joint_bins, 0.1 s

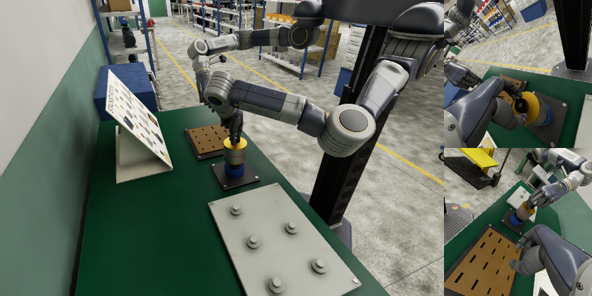R joints 58 81 -89 80 116 -76 -73, 479 -231 154, 0 0 -100, 0 100 0, 14, tips 15 27 124, 15 67 125, 6 43 74, -10 40 66, -21 39 59. L joints 17 71 -69 63 100 -95 -81, 480 19 154, 0 1 -100, 59 80 0, 37, tips 15 -21 124, 24 -72 125, 7 -72 125, -10 -39 62, -21 -39 56. Torso joints 606. Base. Camera 745 612 564, -28 -77 -58, -94 35 -1

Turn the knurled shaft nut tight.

128 128 128 128 128 128 128 36 128 128 128 128 128 128 128 128 128 128 128 128 128 128 128 142 124 122 151 114 150 173 98 128 128 128 128 128 128 128 128 128 128 128 129 128 128 128 128 128 128 128
